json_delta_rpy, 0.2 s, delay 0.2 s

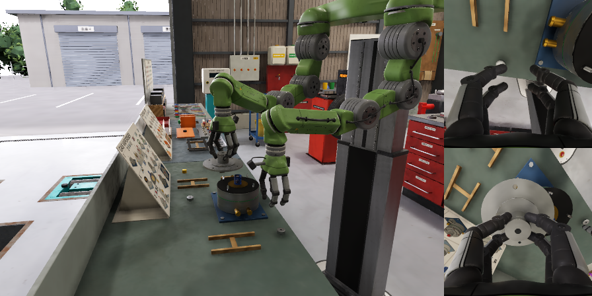R 574 -132 186, 0 0 -100, -39 92 0, 20, tips 20 -17 145, 18 19 145, -18 20 146, -18 -19 146. L 535 118 100, 0 0 -100, -23 -97 0, 37, tips 19 27 146, 18 -26 147, -18 -26 147, -18 27 146. Base. Camera 1107 794 519, -48 -84 -28, -87 50 -1

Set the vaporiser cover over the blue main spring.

{"right": {"position": {"x": -4.2, "y": 25.2, "z": -6.3}, "grip": 0.04}, "left": {"position": {"x": 0.0, "y": 0.3, "z": 0.0}}}
